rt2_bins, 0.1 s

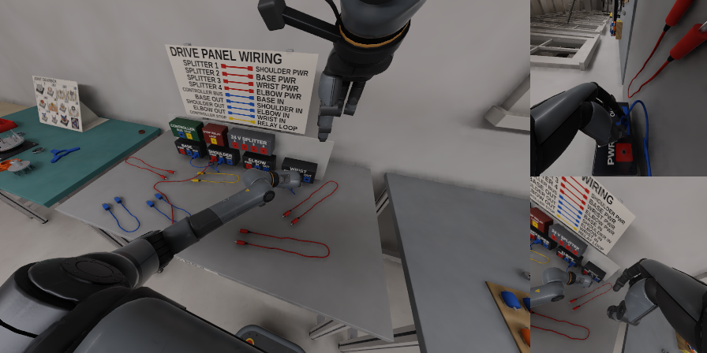R 436 28 443, 0 0 -100, 100 0 0, 16, tips 17 24 124, 26 69 125, 6 44 75, -13 40 67. L 671 95 55, 77 -6 -63, -14 95 -27, 2, tips 15 -33 123, 25 -58 124, 6 -45 64, -14 -43 56. Base. Head 20 44. Camera 127 28 598, 67 25 -70, 35 -94 0

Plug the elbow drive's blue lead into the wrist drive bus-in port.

0 128 128 128 128 128 128 212 128 128 128 128 128 128 128 128 128 128 128 128 129 126 126 125 133 137 255 128 128 128 128 128 128 128 128 128 128 128 128 128 128 128 128 128
